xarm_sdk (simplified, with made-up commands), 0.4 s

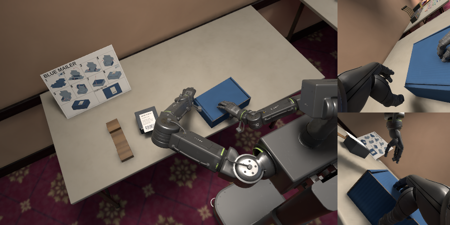R 470 0 830, 44 14 -89, 85 26 46, 77, tips 13 -5 104, 18 84 105, 4 85 105, -10 85 102, -23 84 88. L 594 128 902, 16 -14 -98, -72 66 -21, 49, tips 13 -15 105, 18 -86 105, 3 -69 105, -11 -68 102, -23 -77 91. Base. Camera -85 491 2112, 48 -15 -87, -45 -89 -9
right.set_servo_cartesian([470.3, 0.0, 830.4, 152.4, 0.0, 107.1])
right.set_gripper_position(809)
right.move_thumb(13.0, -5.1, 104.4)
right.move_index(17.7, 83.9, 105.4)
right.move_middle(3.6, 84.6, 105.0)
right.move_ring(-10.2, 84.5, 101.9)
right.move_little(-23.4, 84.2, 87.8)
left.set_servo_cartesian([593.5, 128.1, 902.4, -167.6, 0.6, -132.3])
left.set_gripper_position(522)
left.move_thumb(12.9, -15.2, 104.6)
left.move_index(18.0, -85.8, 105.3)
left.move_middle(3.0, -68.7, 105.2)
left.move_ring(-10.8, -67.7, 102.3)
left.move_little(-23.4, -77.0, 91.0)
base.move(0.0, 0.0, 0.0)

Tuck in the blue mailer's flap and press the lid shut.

right.set_servo_cartesian([470.0, -0.5, 877.1, 152.6, 0.0, 107.2])
right.set_gripper_position(680)
right.move_thumb(13.0, 0.3, 104.4)
right.move_index(17.6, 76.6, 105.6)
right.move_middle(3.7, 76.3, 105.2)
right.move_ring(-10.2, 78.6, 101.9)
right.move_little(-23.4, 80.2, 89.8)
left.set_servo_cartesian([588.0, 130.9, 914.1, -167.9, 0.3, -132.4])
left.set_gripper_position(421)
left.move_thumb(12.9, -19.7, 104.6)
left.move_index(18.8, -90.1, 103.7)
left.move_middle(3.0, -58.1, 105.2)
left.move_ring(-10.8, -58.3, 102.3)
left.move_little(-23.3, -63.6, 91.8)
base.move(0.0, 0.2, 0.0)
